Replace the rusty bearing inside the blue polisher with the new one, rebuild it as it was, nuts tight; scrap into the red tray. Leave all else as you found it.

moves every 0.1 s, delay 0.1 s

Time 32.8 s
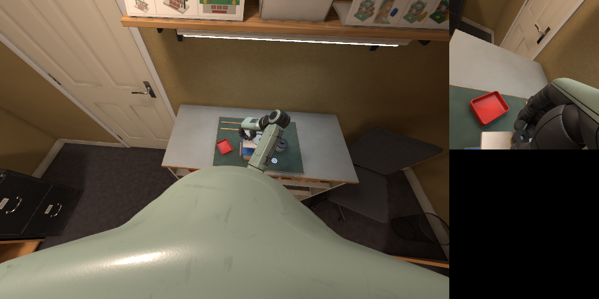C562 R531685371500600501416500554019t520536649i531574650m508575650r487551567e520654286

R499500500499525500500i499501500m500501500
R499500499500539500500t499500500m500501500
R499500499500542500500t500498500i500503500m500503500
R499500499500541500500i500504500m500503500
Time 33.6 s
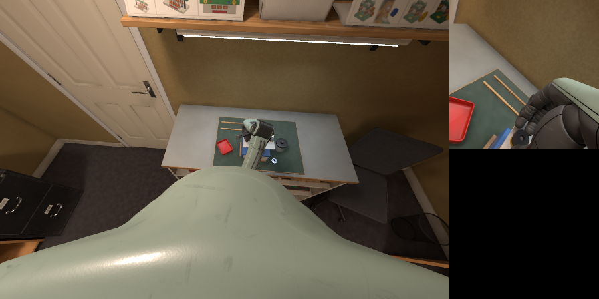C562 R531685371500600500506500600026t520533649i530579650m508579650r487550572e506662267

R499500500500534499500r500499507
R500501500500534499500r500499506
R500501500500535500500
R500500500500535500500
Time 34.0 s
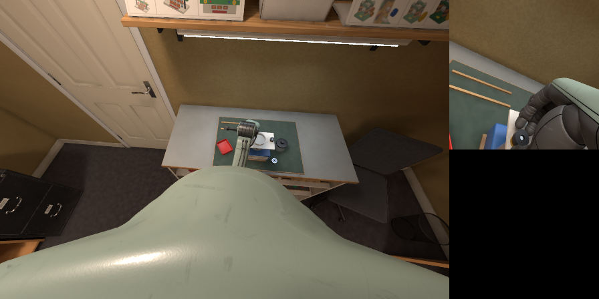C562 R531685371499600500556500583026t520533649i530578650m508579650r487548579e503663266

R499500500499535499500r500500501
R499500501499537499500
R499500501499538500500t500505500i500497500m500496500
R500500501499538500500t500507500i500495500m500494500
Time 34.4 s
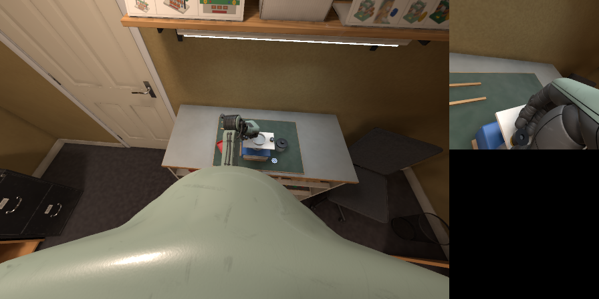C562 R530685371500600501591500541024t520534649i530578650m508578650r487548580e500660275

R500500501499523499500i500495500m500494500
R500500500499493499500t501505499i500498500m500498499
R500500499499471500500t503515495i499495498m500494497r500500497
R500500499500462501500t503524492i499491497m499490495r500500496
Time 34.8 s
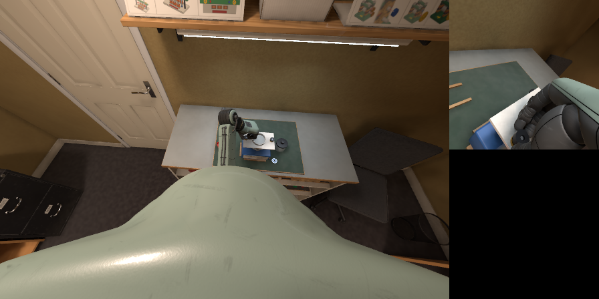C562 R531685371500600500591500541018t520537649i531575650m508575650r487548579e500660275

R500500500500461500500t502525491i498488496m499489495
R500500500500463500500t501524491i498487495r500500497
R500499501501465500500t501524491r500500497
R501499501501465500500r500500497
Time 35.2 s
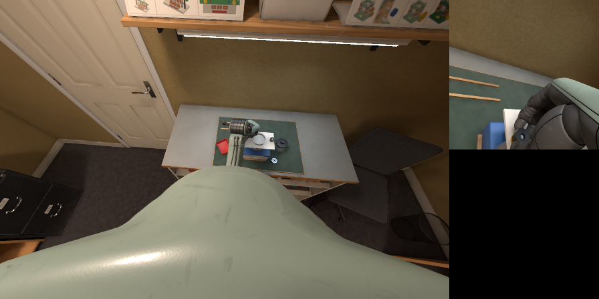C562 R530685371500600500554500584016t521539649i531574649m507573649r487549574e502663266

R501499501500466500500r500501497
R500499501500466501500t500524491r500501497
R500499501500466501500
R500499501500465500500r500501497
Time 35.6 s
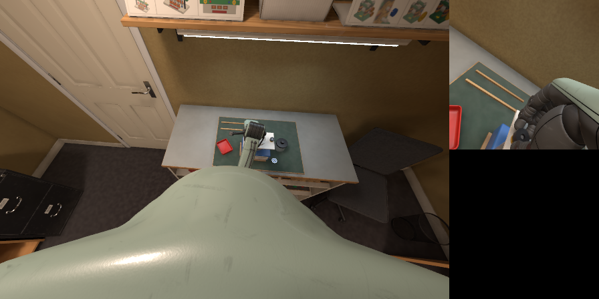C562 R531685371500600500505500600015t521539648i531574649m507573649r487549571e506662267

R500499501500464500500
R500499501500462501500
R500499501500460501500r500502498
R500499501499459501500t499522492i498490497m500491496r500501499
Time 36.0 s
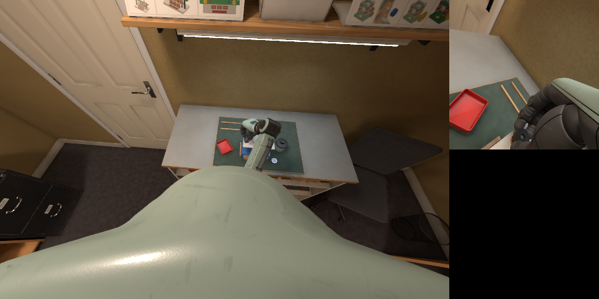C562 R531685371501600501450500587015t521539648i531574649m507573649r487551568e513659276

R499499501499459500500t499510497i499495498m500496498
R499499501499460500500t500499500i500499500m500501500r500499501
R499499501499472501500i500501500r500499501
Rm500501500
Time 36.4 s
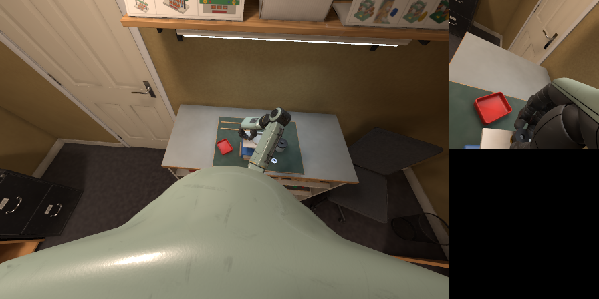C562 R531685371500600501412500548019t522536649i531575650m507574649r487551568e521653288

R499499499499498500500t499501500i500501500m500501500
Rt499499500i500502500m500502500
Rt499499499i500502500m500503500
Ri500501500
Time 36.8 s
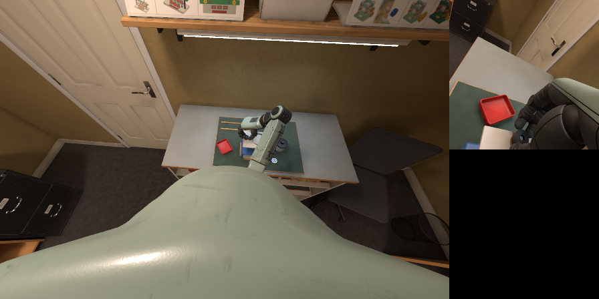C562 R531685371500600501412500547022t521535649i531577650m507576649r487551568e521653289

R500500500500505500500i500499500m500501500
R500500500500519500500
R500500499500533500500
R499500499500540500500
